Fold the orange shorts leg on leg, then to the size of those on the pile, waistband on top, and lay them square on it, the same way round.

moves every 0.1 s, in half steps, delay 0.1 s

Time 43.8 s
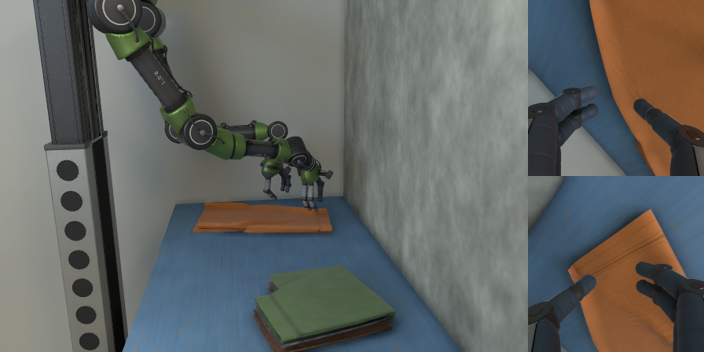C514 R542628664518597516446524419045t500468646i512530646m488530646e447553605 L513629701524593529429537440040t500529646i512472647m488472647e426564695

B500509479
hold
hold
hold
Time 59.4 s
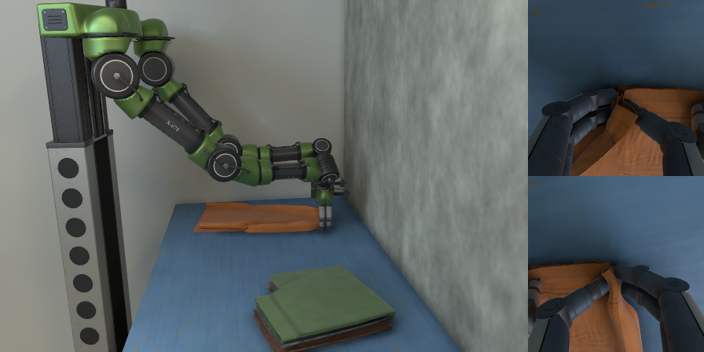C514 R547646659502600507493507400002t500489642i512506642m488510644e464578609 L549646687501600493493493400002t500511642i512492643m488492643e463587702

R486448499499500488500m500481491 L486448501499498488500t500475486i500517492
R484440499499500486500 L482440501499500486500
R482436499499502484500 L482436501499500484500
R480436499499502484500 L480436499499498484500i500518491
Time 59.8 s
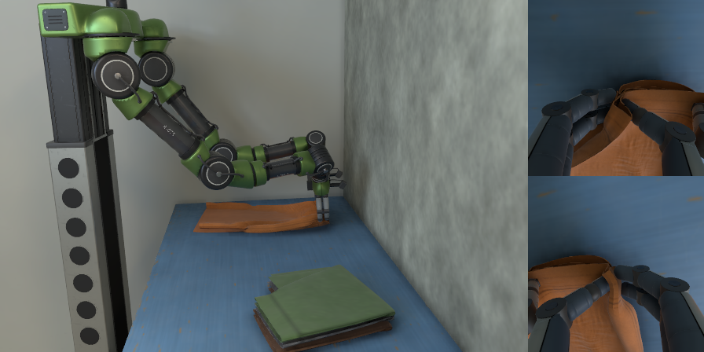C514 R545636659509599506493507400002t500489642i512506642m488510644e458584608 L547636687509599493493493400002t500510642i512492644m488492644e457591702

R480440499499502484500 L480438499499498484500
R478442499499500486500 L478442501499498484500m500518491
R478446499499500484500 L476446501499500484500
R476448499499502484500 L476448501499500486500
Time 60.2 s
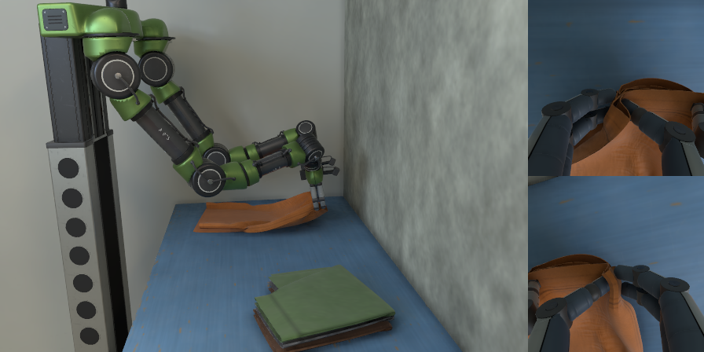C514 R542626659519598506494507400002t500489642i512506642m488510644e452589607 L544627688518598492493493400001t500510642i512492644m488491644e451595702

R474454500499502484500 L474454502499498486500
R474458500499502486500 L474458502499498486500
R474464500499500486500 L472464502499498484500
R472468500497500484500 L472466502499500484500
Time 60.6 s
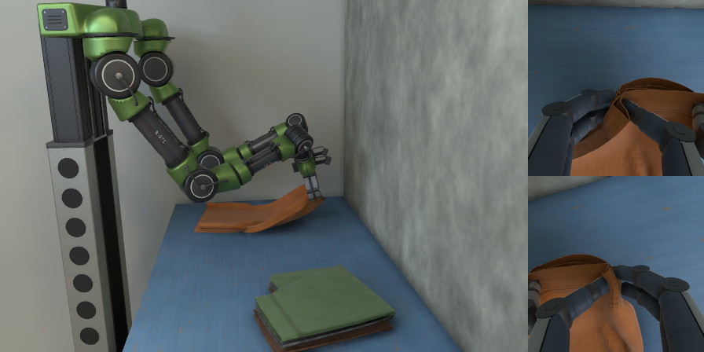C514 R539619660527596505493507400002t500489642i512506642m488510644e446592607 L540619688527596492494493400001t500510642i512492644m488491644e446597701

R472474500497502484500 L472472502499500484500
R470478500499502484500 L472478502499500484500
R472484500499502486500 L474484502499498486500
R476488499499500488500 L476490499499498488500
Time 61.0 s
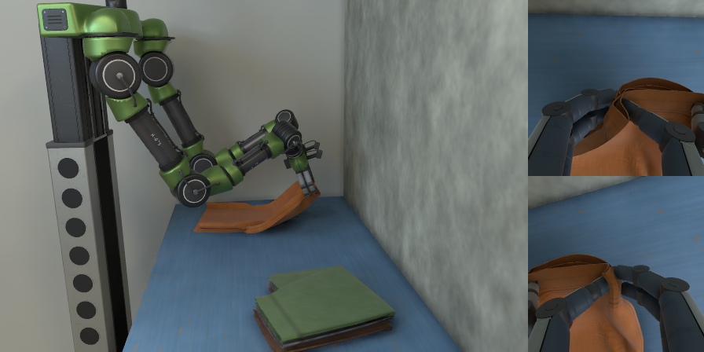C514 R534615660536593504493507400002t500489642i512506642m488510644e440596606 L536615688536593491493493400001t500510642i512492644m488492644e439600701

R480494499499500490500 L482494499500500492500
R486496499 L486498499500500494500
hold
R496498498500500498500 L494500500
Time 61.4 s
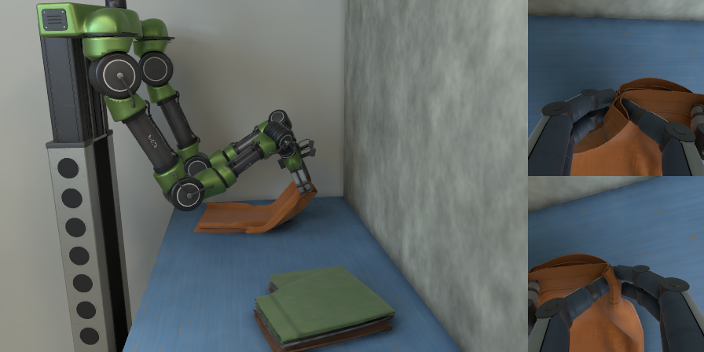C514 R532615660540591504494507400002t500489642i512506642m488510644e436597605 L534615688540591491493493400001t500510642i512492644m488492644e435602701

hold
hold
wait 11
B497500500
B489500500
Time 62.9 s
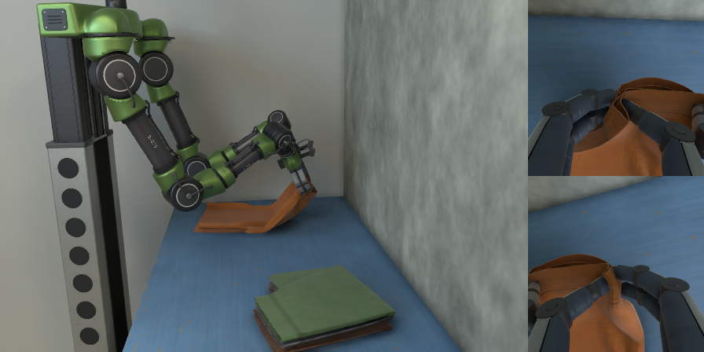C514 R532615660541591504494507400002t500489642i512506642m488510644e436597605 L534615688540591491493493400001t500510642i512492644m488492644e434602701

R496498498 B479500500
L492494500500500498500 B468500500
B459501500
B451501500
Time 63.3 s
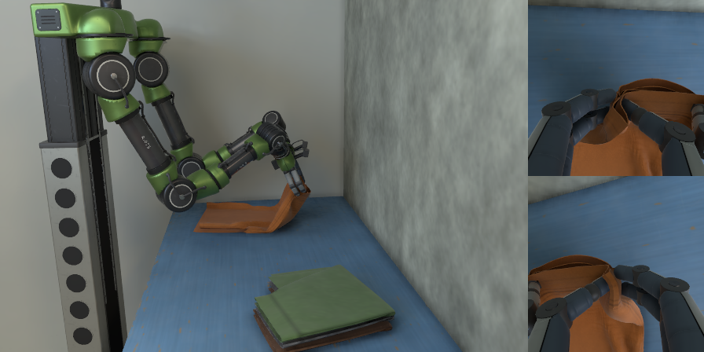C514 R522615661540591504494507400002t500489642i512506642m488510644e423598606 L524615689540591491493493400001t500510642i512492644m488492644e422602702

B445501499
B439501499
B435501500
B432501500
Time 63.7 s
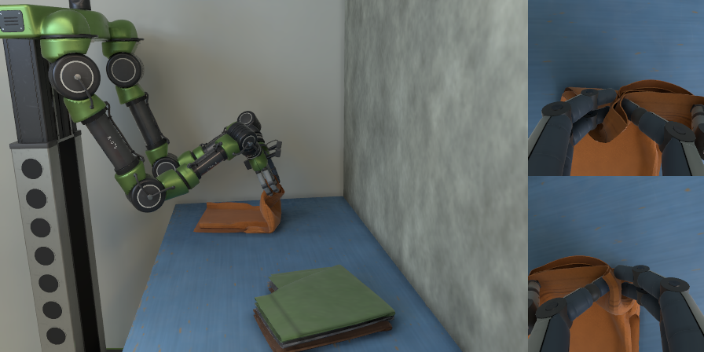C514 R497615662541591503494507400002t500489642i512506642m488510644e398598607 L499615690540591491493493400001t500510642i512492644m488492644e396602703

B431501500
B431501499
B432501500
B436501500
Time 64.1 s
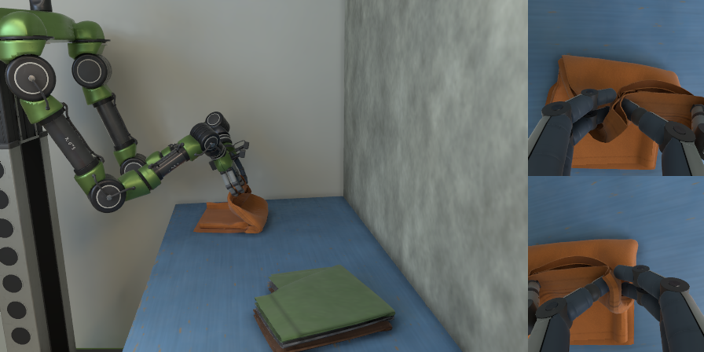C514 R467615664541591503494507400002t500489642i512506642m488510644e368597609 L469615692540591491493493400001t500510642i512492644m488492644e367602705

B441501500
B448501499
B455501500
B463501500
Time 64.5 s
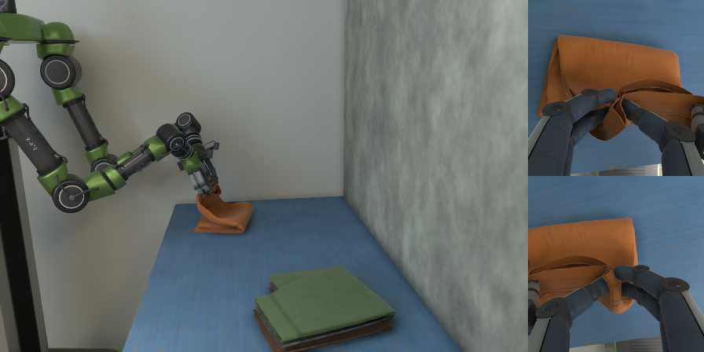C514 R443615666541591503493507400002t500489642i512506642m488510644e345597611 L445615694540591491493493400001t500510642i512492644m488492644e344602707

B472500500
B482500500
L500500498
hold
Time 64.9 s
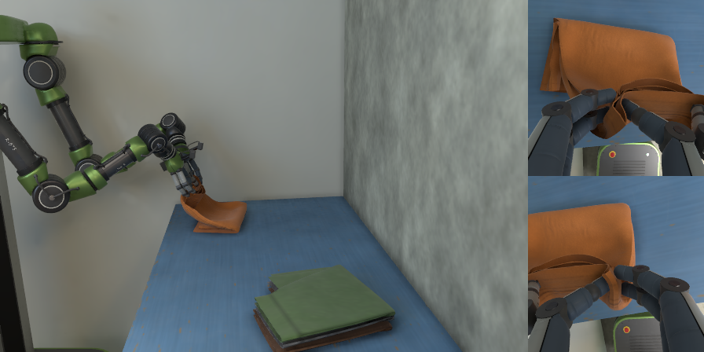C514 R432614666541591503494507400002t500489642i512506642m488510644e337597611 L434614695540591491493493400001t500510642i512492644m488492644e336602707

hold
hold
hold
hold
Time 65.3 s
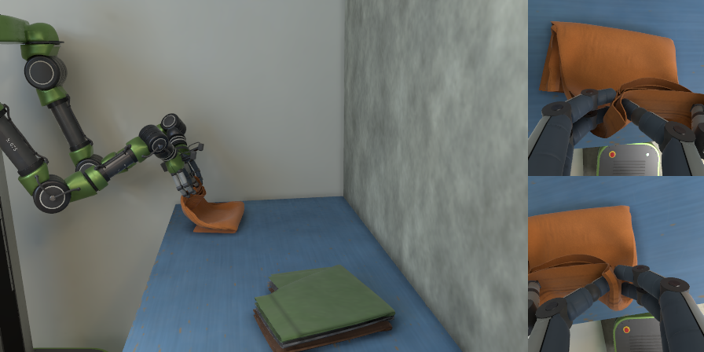C514 R434615666540591503494507400002t500489642i512506642m488510644e337597611 L435615694540591491493493400001t500510642i512492644m488492644e336602707

hold
hold
hold
hold
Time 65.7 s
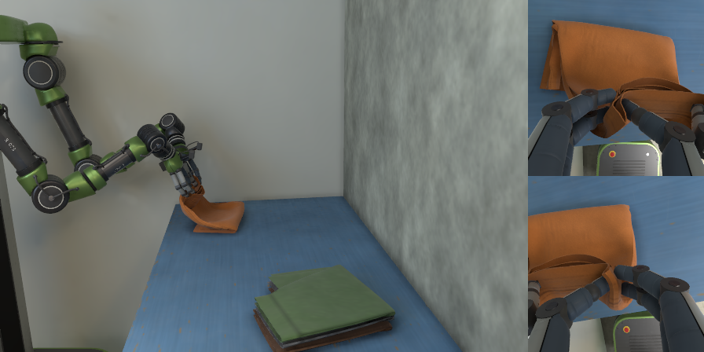C514 R433615666541591503494507400002t500489642i512506642m488510644e337597611 L435615694540591491493493400001t500510642i512492644m488492644e336602707

hold
hold
hold
L498498498
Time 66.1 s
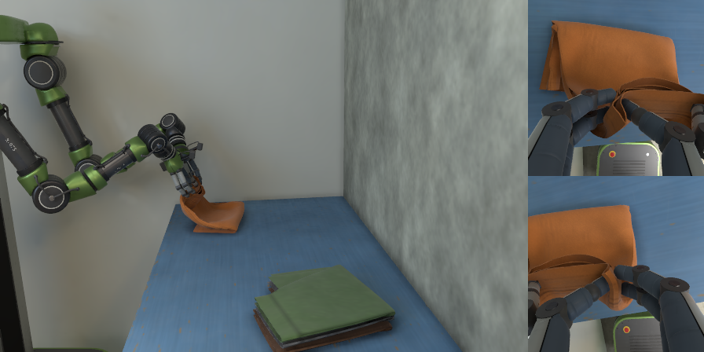C514 R433615666541591503494507400002t500489642i512506642m488510644e337597611 L435615694540591491493493400001t500510642i512492644m488492644e336602707

hold
R502496498500500498500 L502496498500500498500
R504492498500500496500 L504490500500500496500
R510484497499500492500 L510484499499500492500
R514476497499502488500 L516476499499498488500
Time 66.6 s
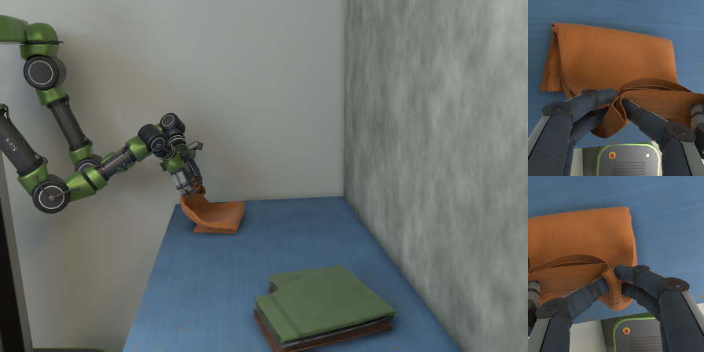C514 R434614666542591503494507400002t500489642i512506642m488510644e337597611 L436614694542590491493493400001t500510642i512492644m488492644e336602707

R522470499499502484500 L522470499499498484500
R528466498499502480500 L526464498499498482500
R532460498499502478500 L532460498499498478500
R534458496499502478500t500525486 L534458496499498478500
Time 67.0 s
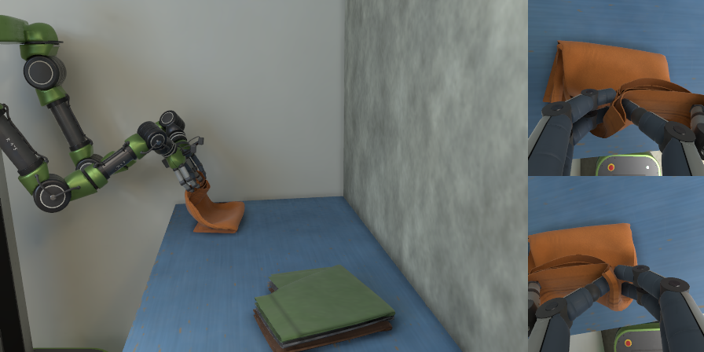C514 R439609666551586502493506400002t500489642i512506642m488510644e338597612 L441608694551586491493493400001t500510642i512492644m488492644e337601707

R536454496498502476500 L536456496498498476500
R538454496498502476500 L538454496498498476500
R538454496499502478500i500485493 L538454498499498478500
R538456496501500480500m500480491 L538456498499500480500
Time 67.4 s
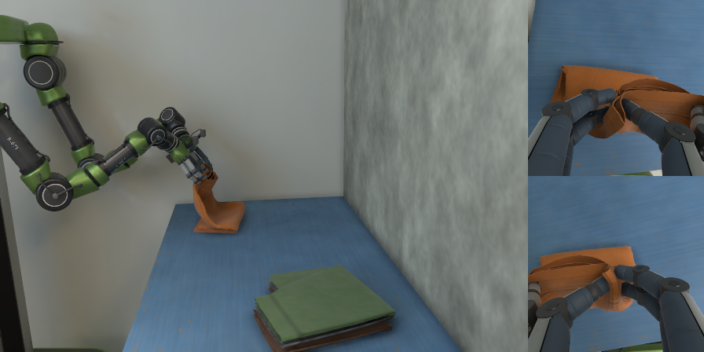C514 R446601666562578501493506400002t500489642i512507643m488510644e340596613 L447601694562578491494493400001t500510642i512492644m488491644e339601708

R538458496501500480500 L536458498499500482500
R536458496499502482500 L536458496499500482500
R536454496499502482500 L536454496499498482500
R536450496499502484500 L538450496499498482500
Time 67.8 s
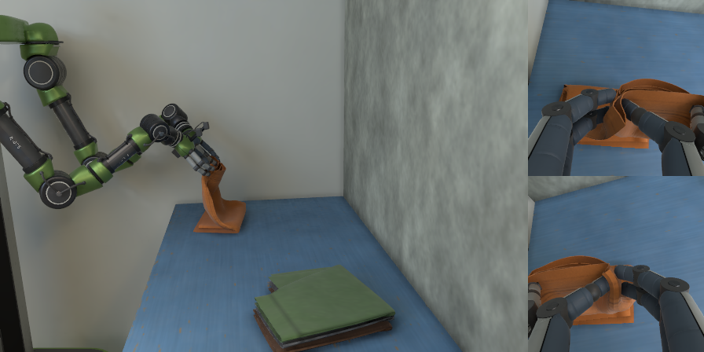C514 R452594666570571500493507400002t500489642i512507643m488510644e343594614 L454594693569571490493493400001t500510642i512492644m488491644e343599708

R538450494499502484500t500525485 L538448496499498484500
R540448494499502484500 L540448496499498484500
R542450493499500484500 L542450495499498484500
R542452495499500484500 L542452495499500484500
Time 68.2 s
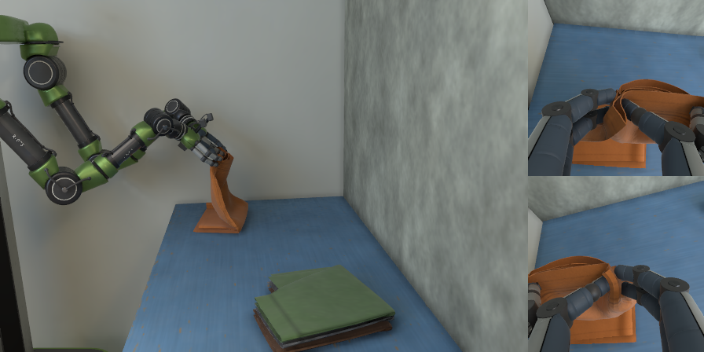C514 R460586665576565499493507400002t500489642i512507643m488510644e347592615 L462586693576565491494493400001t500510642i512492644m488491644e348597708

R542456495499500486500 L542456495499500486500
R542462495499502486500 L542460497499500486500
R544468493499502488500 L542470495499498488500
R544480493499500490500 L544478495499498490500
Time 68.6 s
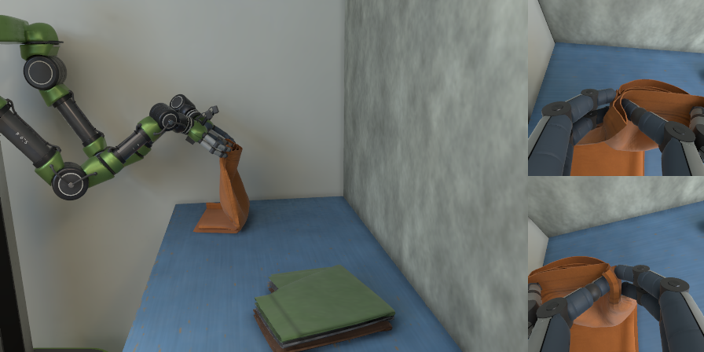C514 R468579665581558498493507400002t500489642i512507643m488510644e351589616 L469579692581558491493493400001t500510642i512492644m488491644e353594708

R546490493501500490500 L546490495499498490500
R550502493501500492500 L550502495499500492500
R554514493499502492500 L554514495499500492500
R558522492499500492500 L558524494499500492500
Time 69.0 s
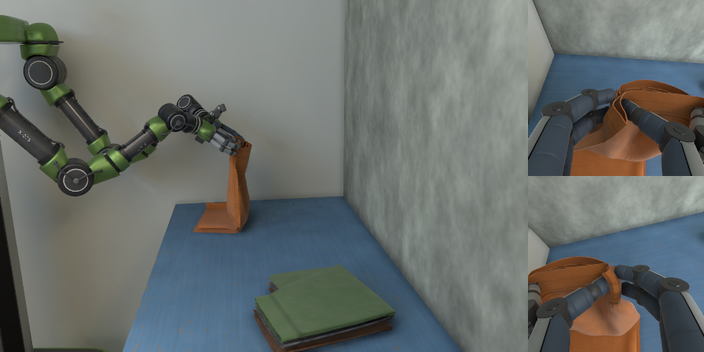C514 R476579664584554498493507400002t500489642i512507643m488510644e356586617 L478579692583555491493493400001t500510642i512492644m488491644e357592708

R560532492500500494500 L560530494
R560534492500500494500 L560536494500500494500
R556536493500500494500 L556534494500500494500
R550534493 L548534495
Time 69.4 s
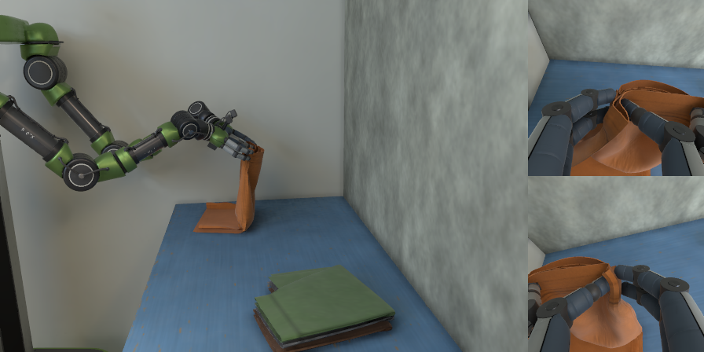C514 R487584663586551498494506400002t500489642i512507643m488510644e360582617 L489585691585552490493493400001t500510642i512492644m488492644e362589708

R538528494502500496500 L536526496500498496500
R526518494 L526520496
R512512495
L504502500
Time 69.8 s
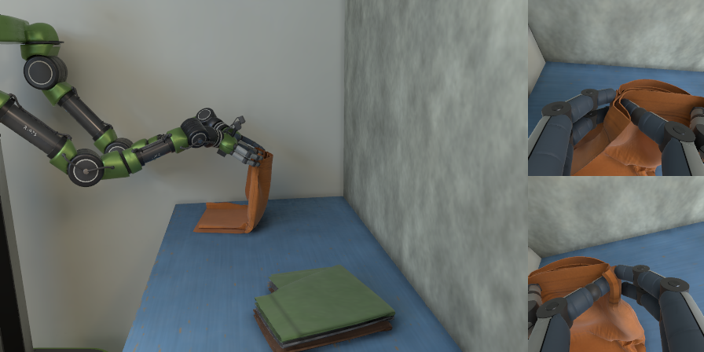C514 R493589663587550498494507400002t500489642i512507643m488510644e363579617 L495589691586550491494493400001t500510642i512492644m488492644e364587708

hold
hold
hold
R498498498
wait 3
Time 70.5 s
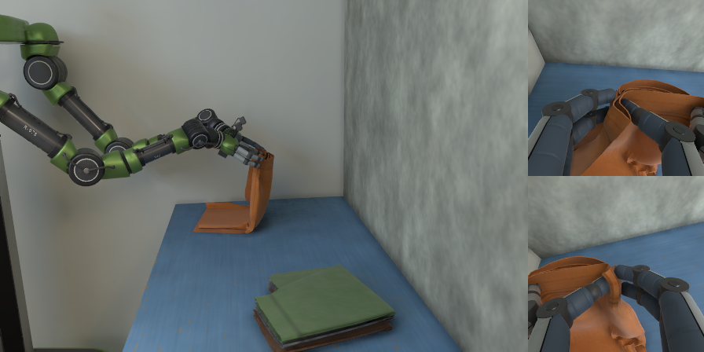C514 R493589663587550498494507400002t500489642i512507643m488510644e364579617 L495589691586550491494493400001t500510642i512492644m488492644e365587708

hold
R492500499 L494500500
R488504499 L490502501
R478510499 L480508501
R472514500500498500500 L472512502
R462520500 L464520502
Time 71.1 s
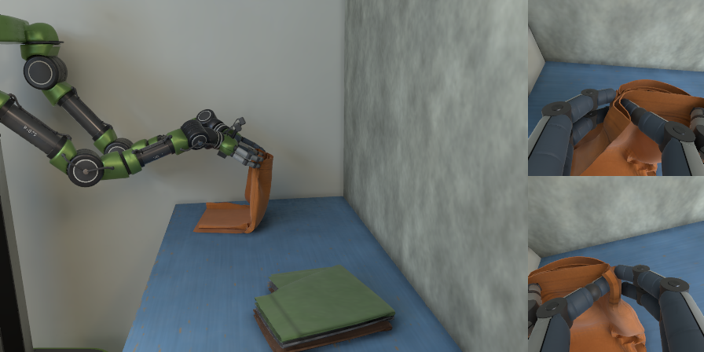C514 R491590663587550498494507400002t500489642i512507643m488510644e362581616 L493590691586550491494493400001t500510642i512492644m488492644e363588708

R458524501500496500500 L458524503
R452528501500496500500 L452528503
R450532499500494500500 L448532503
R446534499 L446534501
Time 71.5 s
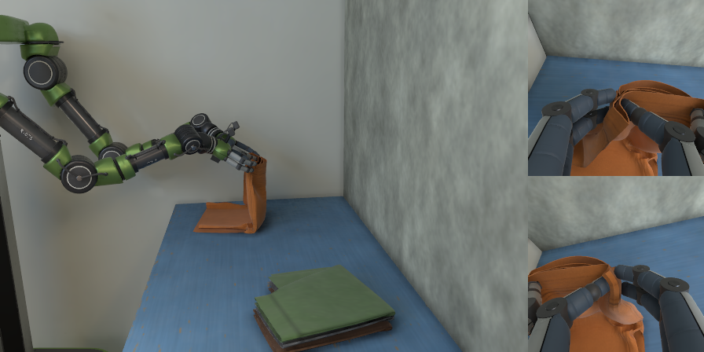C514 R485594664587550500496507400002t500489642i512507643m488510644e355586615 L487594691586550491494493400001t500510642i512492644m488492644e355593707

R446532501500494500500 L446534501
R446532501 L448534503
R448534501500494500500 L448534503
R450536501 L450534503
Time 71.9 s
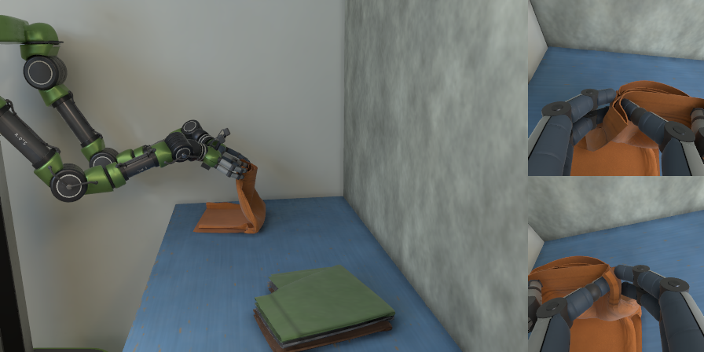C514 R476600664586550503499507400002t500489642i512507643m488510644e348592613 L478600692586550491494493400001t500510642i512492644m488492644e347598707

R450536501500494498500 L450534503
R450536501 L450536503500500498500
R448538501502494498500 L448540503t500476486
R446540501502494498500 L446540503500500496500
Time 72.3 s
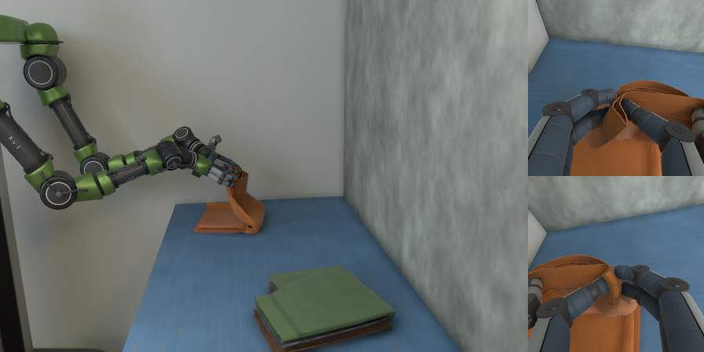C514 R468607664587550505502507400002t500489642i512507643m488510644e340596610 L470607692586550491494493400001t500510642i512492644m488491644e338601707

R444544502500494496500 L444542504500500496500
R444544502500494496500 L444544504500500496500
R446544501500494496500 L446544503500500496500
R448544501502494496500 L448544503500500496500
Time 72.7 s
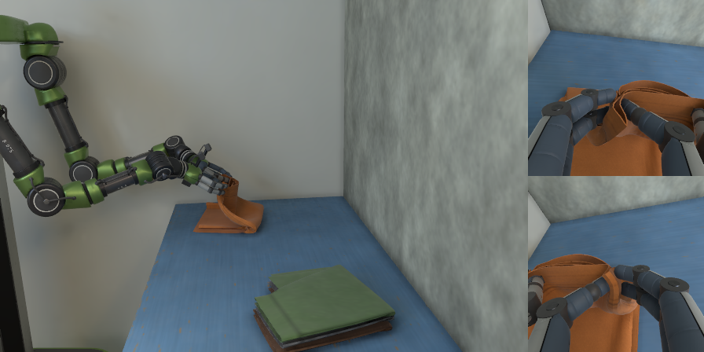C514 R459614665587548508506507400002t500489642i512507643m488510644e332600607 L461614693587548491493493400001t500510642i512492644m488491644e327604706

R450542501502494496500 L448540501500500496500
R450540501500494496500 L450540501
R452536501500494496500 L452536503500500496500
R454532501500494496500 L456534503
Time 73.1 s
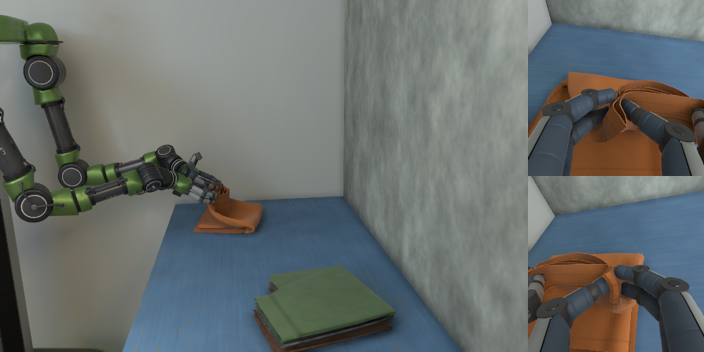C514 R451621665588546512510507401002t500489642i512507643m488510644e324603604 L453621693588546491493493400001t500509642i512492644m488491644e318606705

R456532501 L456532503500500496500
R456532501502496496500 L456532503500500496500
R456532503502496496500 L456530503
R456532501502494496500 L456530503500500496500
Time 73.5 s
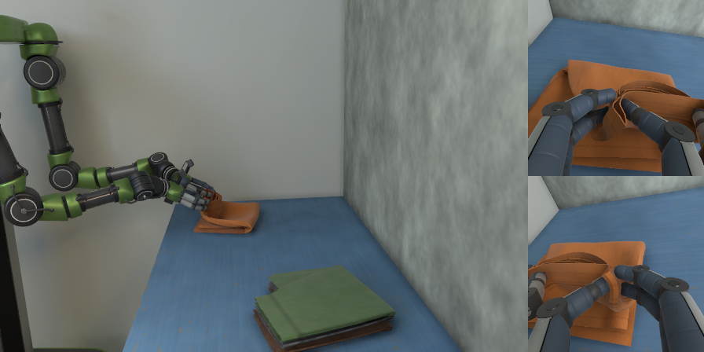C514 R444627666589544514512507401002t500489642i512507643m488510644e318604602 L445627694589544491493493400001t500509642i512492644m488491644e310606704

R458530501500494496500 L458530503500500496500
R460528501 L460530503500498496500
R462526500500496496500 L462526502500498496500
R466522502 L466524502
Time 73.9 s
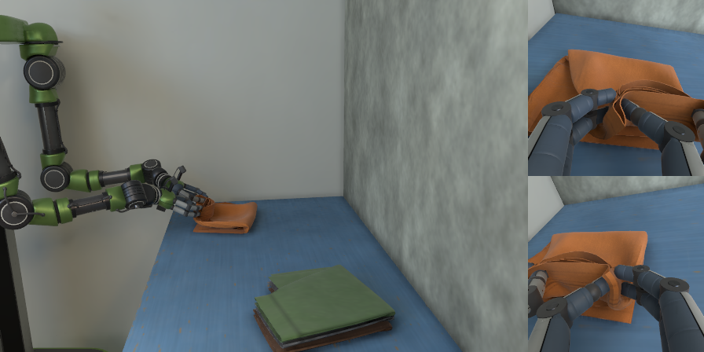C514 R437632666589542517515507401002t500489642i512507643m488510644e313605599 L439632694590542491493493400001t500509642i512492644m488491644e303606703

R470520500502496498500 L472518502500500498500
R478514499 L478514501500500498500
R484510499 L484508499
R490504499500498498500 L490504499
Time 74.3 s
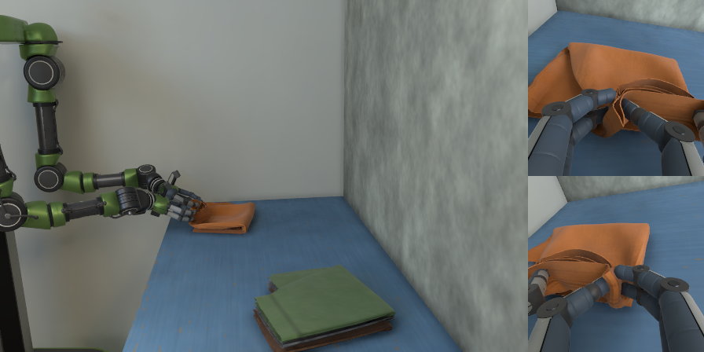C514 R432635667589541519517507402002t500489642i512506643m488510644e310606598 L434636695591541491494493400001t500509642i512492644m488491644e300606702

hold
hold
R498498500500500500500
hold
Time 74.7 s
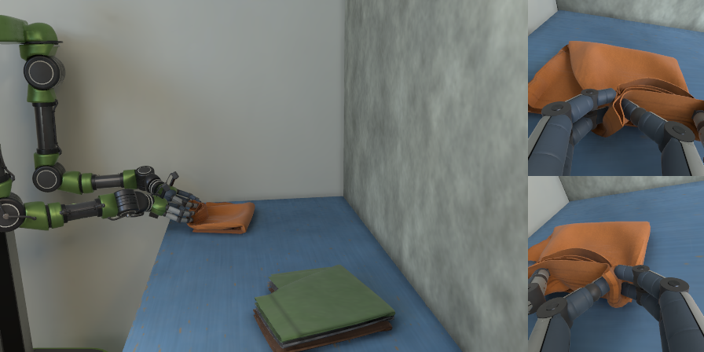C514 R432636667589540519518507402002t500489642i512506643m488510644e309606598 L434636695591541491494493400001t500509642i512492644m488491644e299606702

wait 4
R500500500 L500500500
hold
hold
L498498500
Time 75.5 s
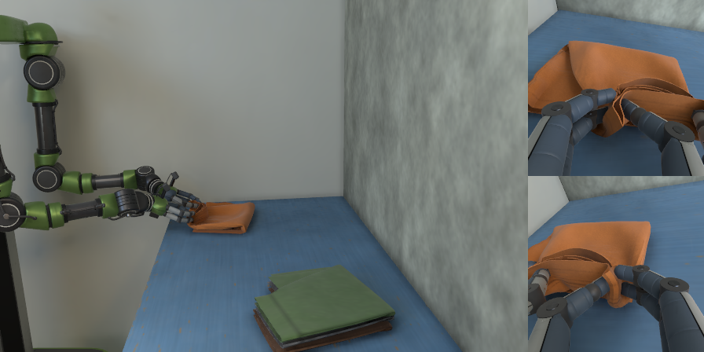C514 R432636667589541519518507402002t500490642i512507643m488510644e310606598 L434636695591541491494493400001t500509642i512492644m488491644e299606702

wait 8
R496500498500500498500 L498500500500500498500
R494500498502500496500 L496500500500500496500
R492502499502498494500 L492502501500500494500
R490504499503498492500 L490504501499500490500
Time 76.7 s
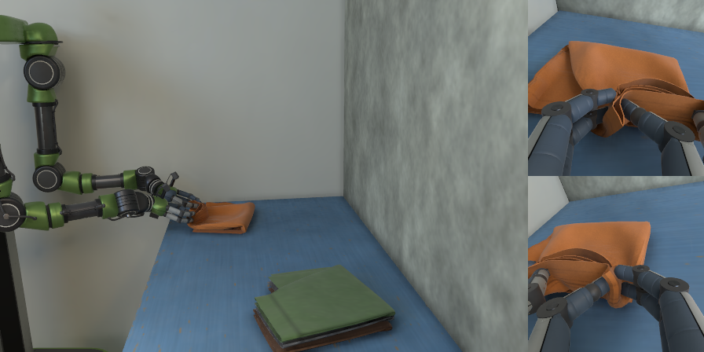C514 R432636667590539519518507402002t500490642i512506643m488510644e309606598 L434636695591540491493493400001t500509642i512492644m488491644e299606702

R488506499503496488500 L488506501499500486500
R486508499503496486500 L486508501499498484500
R484510499503494482500 L484510503499498482500
R484510499505494482500 L482510503499498482500
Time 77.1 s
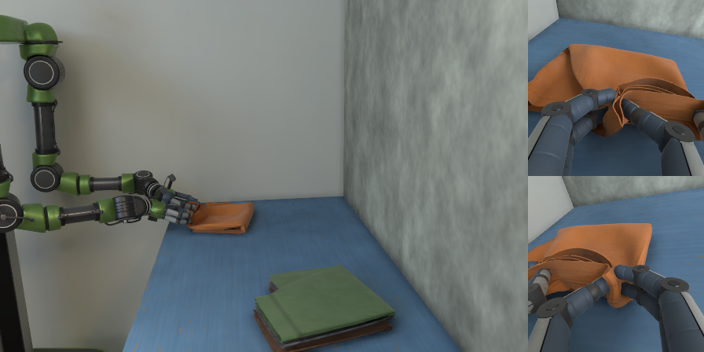C514 R430638667592533522521507402002t500490642i512506643m488510644e307606597 L432637695594532491493493400001t500509642i512492644m488491644e296606702

R482512497505494482500 L482510503499498480500
R482510497505496482500 L482510501499498480500
R482510497505496482500 L484510501499498482500
R484508497505496482500 L484510503499498482500
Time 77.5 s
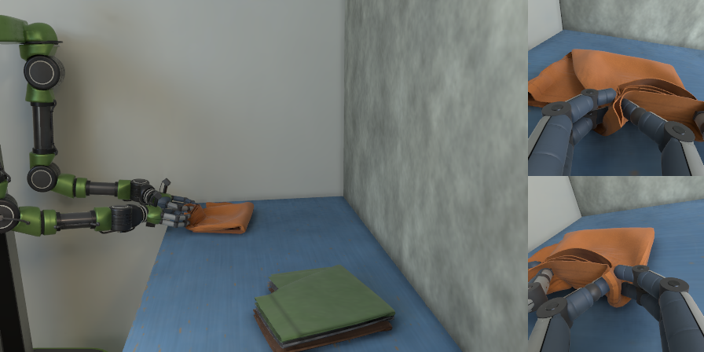C514 R427639667594522525524507403002t500489642i512506643m488510644e306606596 L429639695597522492493493400001t500509642i512492644m488491644e294605701

R486508497503496484500 L486508503499500484500
R488506497503496486500 L488506503499500486500
R490504497501498490500 L490504503499500490500
R494502496501498492500 L492504502499498492500
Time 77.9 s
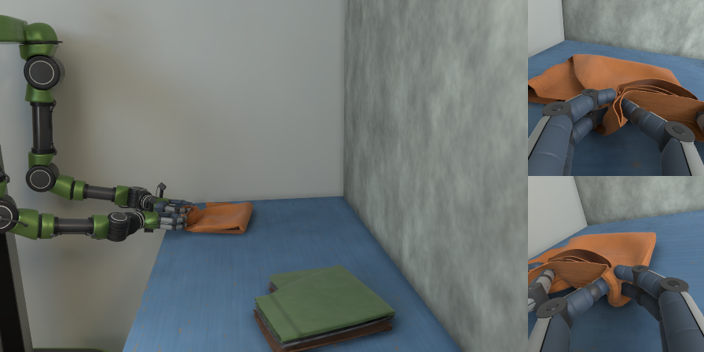C514 R425641667595513528527507404002t500489642i512506643m488510644e305606596 L427640696599513492493493400001t500509642i512492644m488492644e294605701

hold
hold
hold
hold
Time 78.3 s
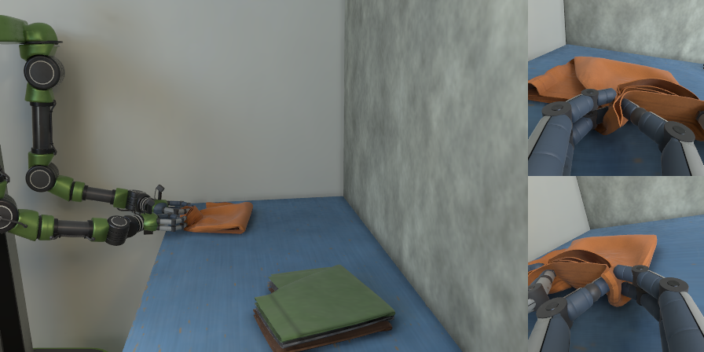C514 R425641667595510529528507404002t500489642i512506643m488510644e305606596 L427641696599510493494494400001t500509642i512492644m488492644e294605701

hold
R496500496t500523487i500487494m500482492 L498498502t500479488i500516492m500516492
R496500494t500511495i500497499m500493497 L498498504t500491496i500505498m500506498
R496500492t500496501i500509503m500505501 L498498506t500505502i500493502m500493502
R496498492t500491503i500513504m500509502 L498498506t500511504i500489503m500489503
R496498492t500487503i500517503m500512502 L498498506t500514503i500485502m500485502
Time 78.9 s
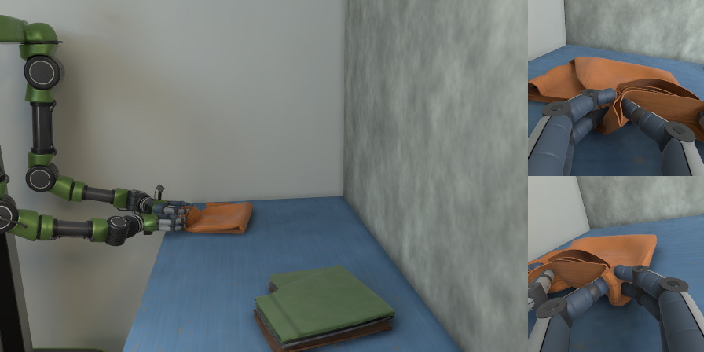C514 R425641666595510529528507404007t500487643i512509644m488513645e305606595 L427641696599510493494494400006t500512643i512489645m488489645e294605701

R496498494i500511502 L496498506t500511502i500491501m500491501
R498498494t500493501i500508501m500507501 L496498506t500508500i500493500m500493500
R498498494t500497500 Li500496500
R498498494t500497500i500504500m500504500 L498500504t500503500i500496500m500496500
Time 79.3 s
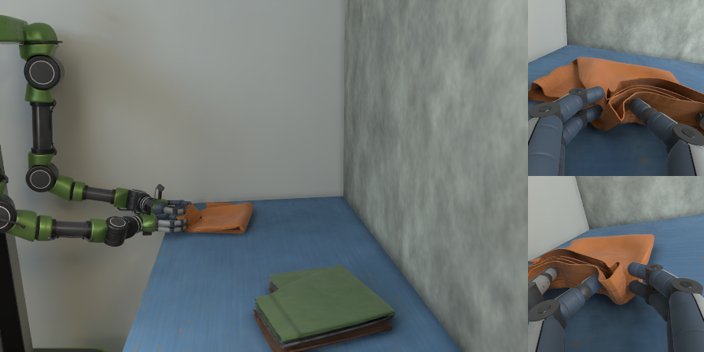C514 R424641665595510529528507404031t500475646i512523647m488523647e304606595 L426641698599510493494493400031t500525645i512477646m488477646e294605701

R496498494t500497500 L498498504t500504500i500495500m500495500
R496498494t500496500i500504500m500504500 L496498506
R496498494 L496498506t500504500i500496500m500496500
R498498494t500496500i500505500m500505500 Lt500504500i500496500m500496500
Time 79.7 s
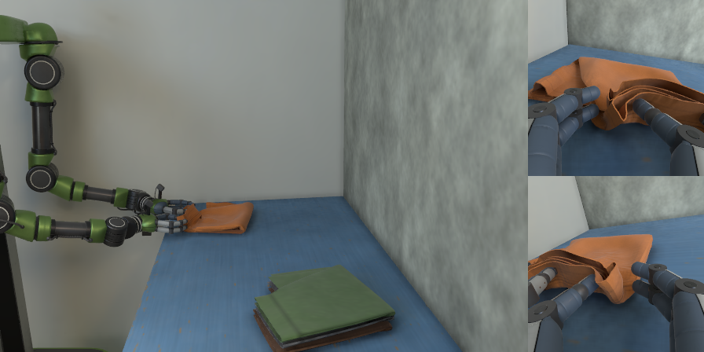C514 R424641664595510529528507404038t500472646i512527647m488527647e303606595 L426641699599510493494493400039t500529645i512473646m488472646e294605700

R498498492i500503500m500503500 L498500504t500504500i500496500m500496500
Rt500495500i500505500m500505500 L498498506t500504500i500496500m500496500
R498500494 L498498506
R498498496
